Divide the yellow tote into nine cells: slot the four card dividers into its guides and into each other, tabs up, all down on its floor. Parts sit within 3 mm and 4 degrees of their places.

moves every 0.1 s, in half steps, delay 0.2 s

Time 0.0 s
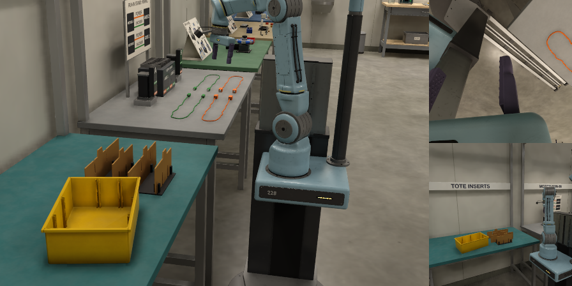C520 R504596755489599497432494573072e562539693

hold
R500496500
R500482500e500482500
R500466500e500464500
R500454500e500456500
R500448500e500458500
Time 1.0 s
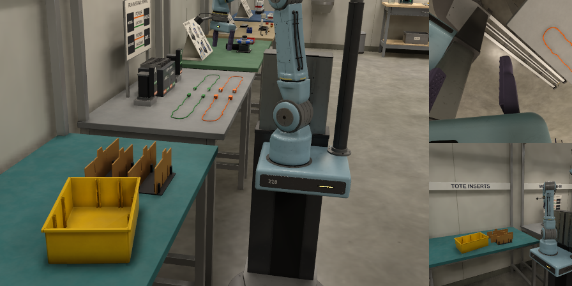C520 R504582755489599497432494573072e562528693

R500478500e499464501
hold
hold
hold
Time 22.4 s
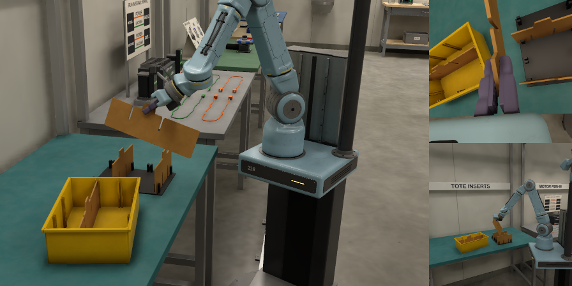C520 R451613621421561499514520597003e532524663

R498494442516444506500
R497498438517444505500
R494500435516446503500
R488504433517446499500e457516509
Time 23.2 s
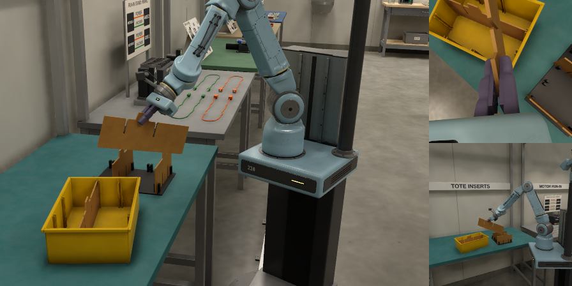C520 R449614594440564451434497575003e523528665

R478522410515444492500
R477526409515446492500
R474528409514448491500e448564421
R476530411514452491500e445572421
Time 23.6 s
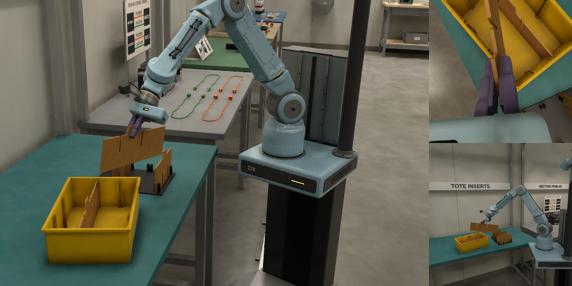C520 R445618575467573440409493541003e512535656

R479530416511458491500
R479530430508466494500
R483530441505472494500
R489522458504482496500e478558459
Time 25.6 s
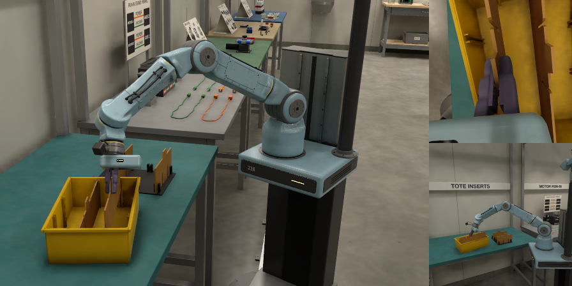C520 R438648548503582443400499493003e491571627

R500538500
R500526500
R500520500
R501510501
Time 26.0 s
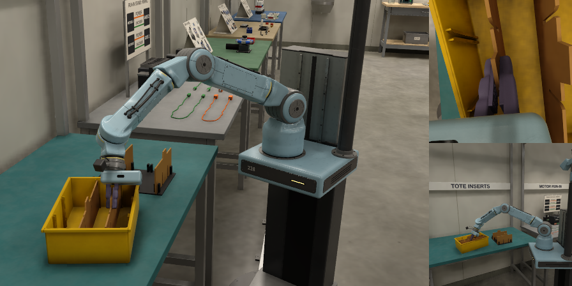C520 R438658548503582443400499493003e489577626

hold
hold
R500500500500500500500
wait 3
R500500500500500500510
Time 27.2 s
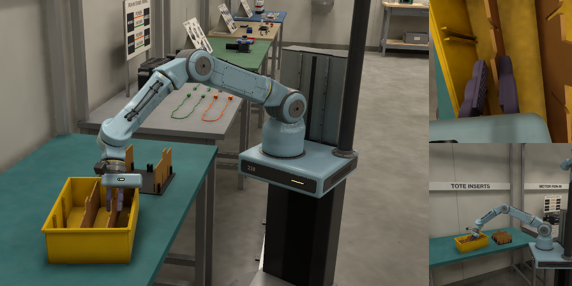C520 R438659548503582443400499493016e488578626

R496464502501500499500
R499438516
R505420534500502500500
R513438569500506500500
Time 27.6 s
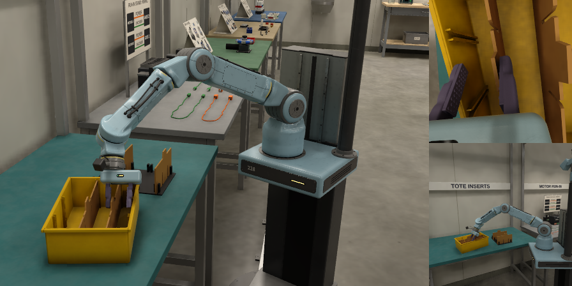C520 R437656548503582443400500493045e489576626

R522476601500508500500
R526498618501508499500
R527502622501508499500e510440587
R527502622501508499500e510448590
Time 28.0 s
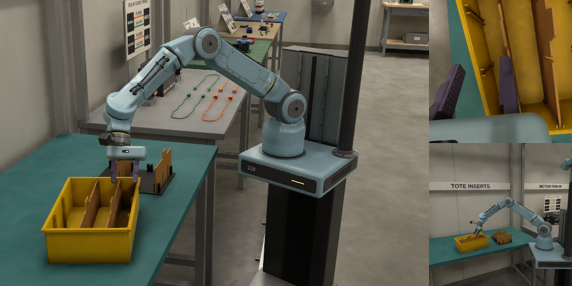C520 R440644562501582443400499497045e493560637

R526502623501508499500e514454586
R526502620500510500500e517460583
R527504619500510500500e520466583
R526504620501508499500e521472581
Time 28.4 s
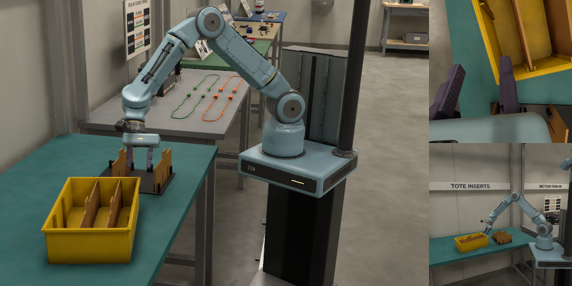C520 R446644589498582444400500504045e496548656

R526504620501508499500e522474580
R524504616501508499500e524476575
R524504611500508500500
R520504594500506500500
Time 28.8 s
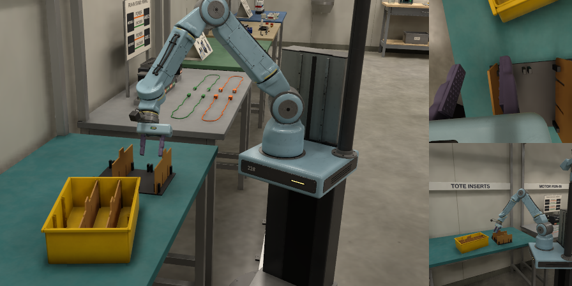C520 R452645616494583444401500511045e501542674

R517502577500506500500
R513502555
R509502535501502499500
R504502517
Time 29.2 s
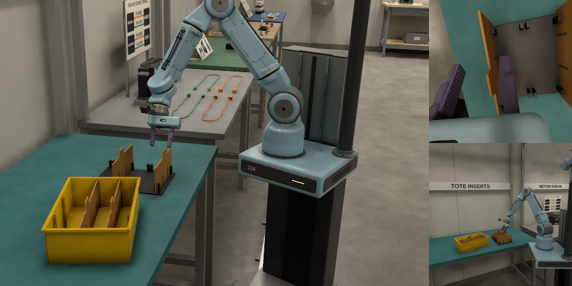C520 R456645637490582444401500516045e506538688

hold
hold
R500500500
R500500500500500500473
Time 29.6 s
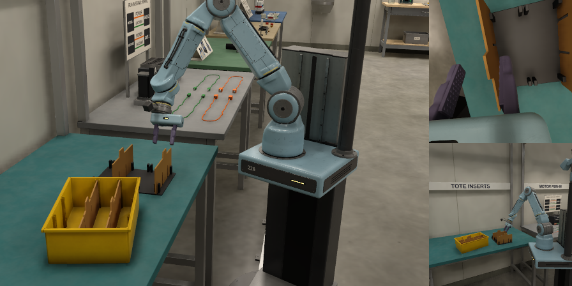C520 R457645642490583445401500517045e507537690

R510506498
R522516496
R524532495499500501500
R514546496
R508546500
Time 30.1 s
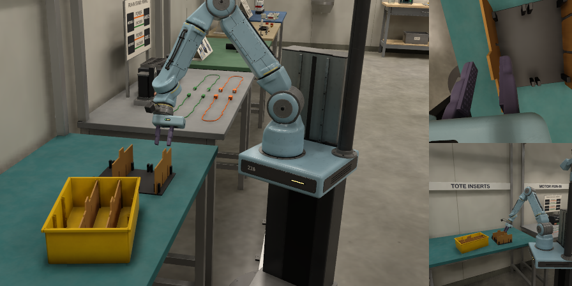C520 R460647641490583445401500517022e507538690

R506538500
R506528500
R504518498
R503508500
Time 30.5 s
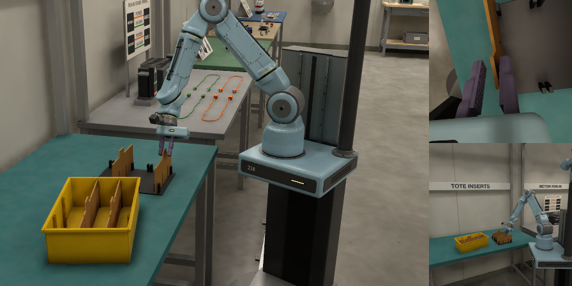C520 R462656641490582444402500517018e500544696

hold
hold
R500500500500500500482
hold
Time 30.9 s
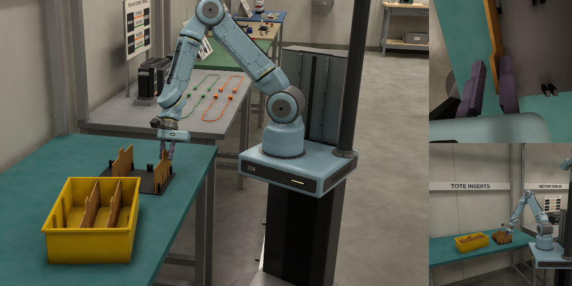C520 R463659640490582444402500517018e498547698

hold
hold
hold
hold
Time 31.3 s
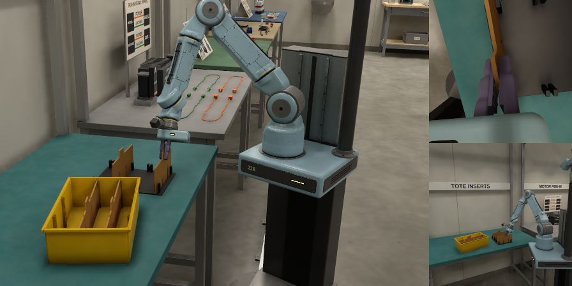C520 R463659640490582444402500517003e498547698

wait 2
R500478500
R500452500
R500420497
R500398497
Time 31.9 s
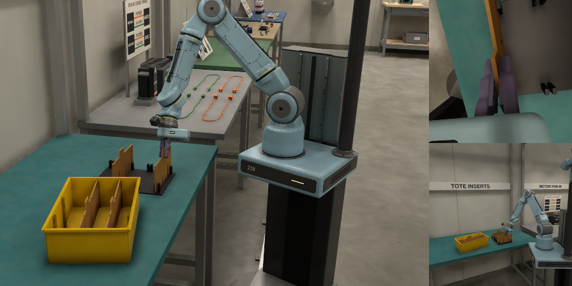C520 R463656641490582444402500517003e500545697

R495386490500504500500
R489392474500510500500
R477428436500522500500
R468466404500534500500e509494451
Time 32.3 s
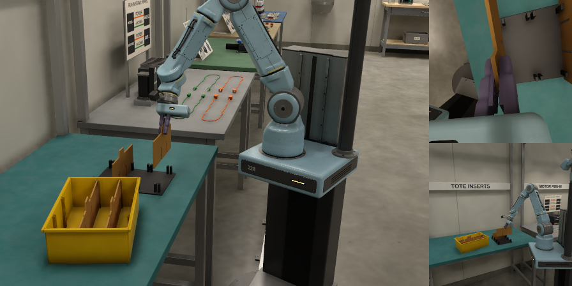C520 R462633639488583445402499520003e516531686

R464486397500538500500e492504449
R468494407500536500500e487508445
R470496414499532501500
R473498422499528501500
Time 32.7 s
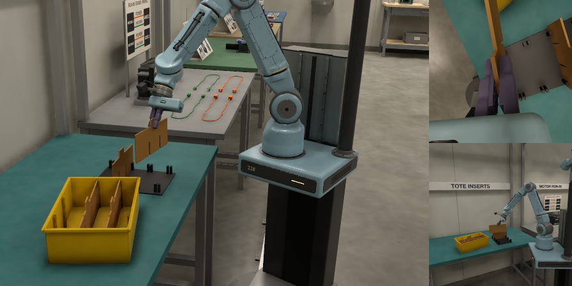C520 R456625620476583449410500543003e522528675

R477498428499526501500
R477500430500526500500
R475502432500526500500
R477502433501526501500
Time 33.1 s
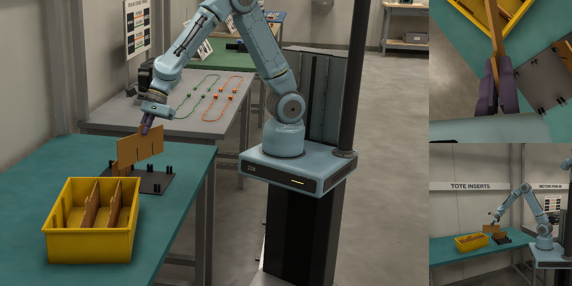C520 R450625603466583455421500561003e520530661

R477502436501526501500
R477502433500526500500
R475504429500526500500
R473504422499530501500
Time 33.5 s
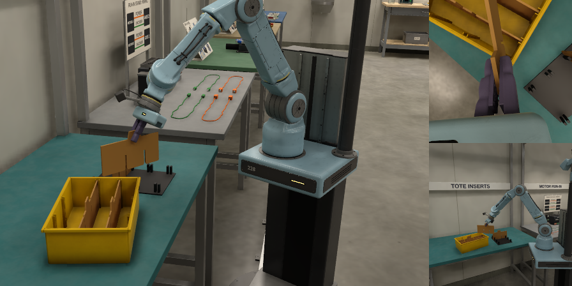C520 R445625588458583463434500575003e523533642

R473506416499532501500
R472506415500532500500
R470506417501530501500
R472506418501530501500
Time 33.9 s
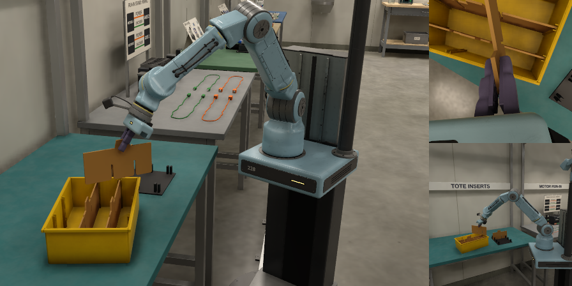C520 R439626571451583473453501588003e529544619

R473508419499530501500
R475508423499530501500
R477508428500528500500
R478508435500524500500
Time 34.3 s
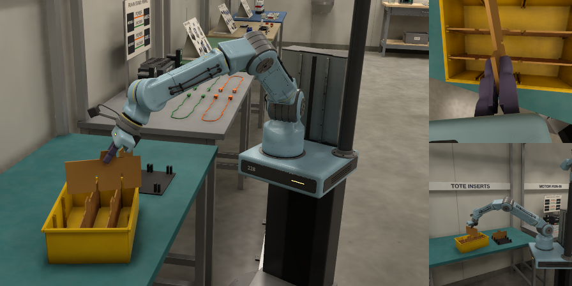C520 R433627553446583485474500597003e531562600

R480508447499520501500
R488504462499514501500
R493502478500510500500
hold
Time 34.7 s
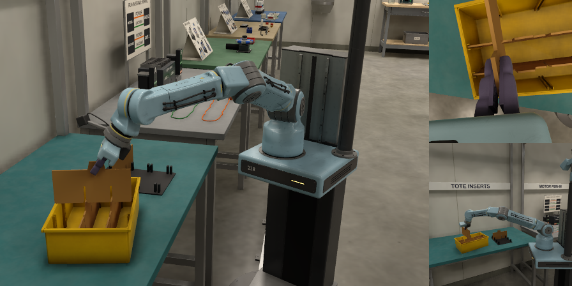C520 R429629540444583495491500600003e524581592

R499500499
R501500499
hold
R500508500
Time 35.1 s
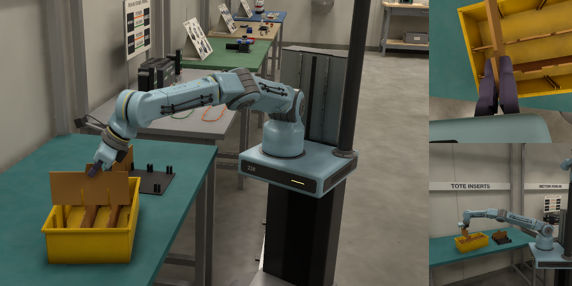C520 R429629538444583497494500600003e520586592

R500520500
R500528500501498501500
R500530500
R501528501
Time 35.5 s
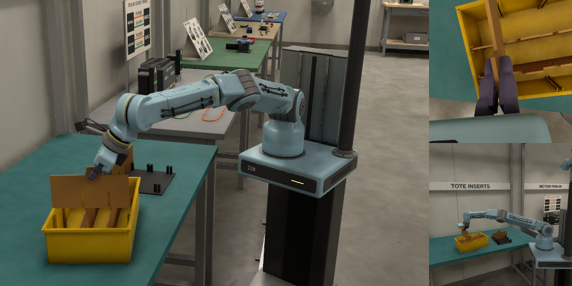C520 R429632538444583497494500600003e521587591

R500528500
R500532500
R500544500
R500550500
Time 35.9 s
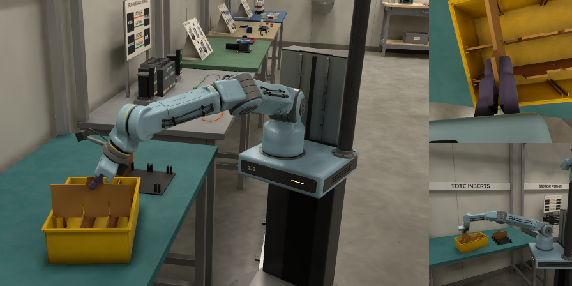C520 R429638538444582497493499600003e522589590

R500544500
R500540500
R501542501e497516494
R500544500e497518497
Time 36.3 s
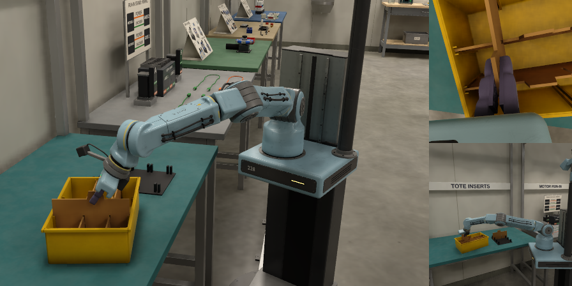C520 R429648538443582497493499600003e522594588

R500536500e498518496
R500528500e497514497
R500522500
R500516500
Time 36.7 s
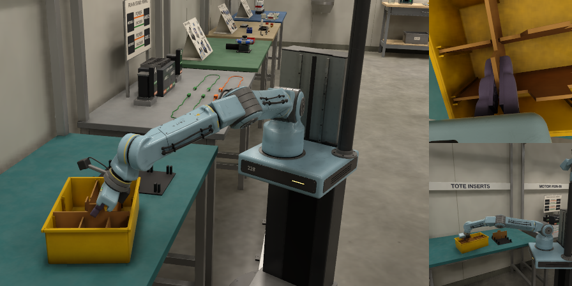C520 R429657538443582497493499600003e522598587

hold
hold
R500500500
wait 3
R500500500500500500510
hold
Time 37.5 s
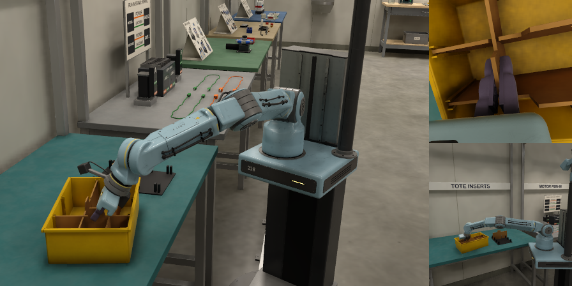C520 R429659538443582497493499600003e522599587

hold
hold
R500494500500500500529
R500476503
